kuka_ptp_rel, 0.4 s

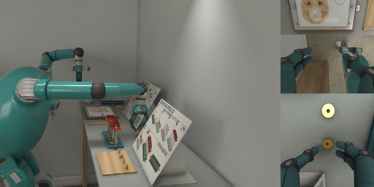R joints 108 41 -79 53 -84 86 31, 651 -156 877, 0 1 -100, -100 -8 0, 38, tips 0 -29 145, 12 27 147, -12 27 147. L joints 114 119 -66 133 -60 98 -47, 303 360 1045, 0 0 -100, 0 -100 0, 70, tips 0 44 146, 12 -43 147, -12 -43 147. Torso joints 415. Camera 304 -1698 1392, 21 96 -19, 98 -21 4

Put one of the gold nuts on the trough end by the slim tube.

R: PTP_REL {A1 -1.90, A2 -1.33, A3 -0.47, A4 -1.07, A5 -0.79, A6 -2.15, A7 -0.27}
R: GRIP(38.8)
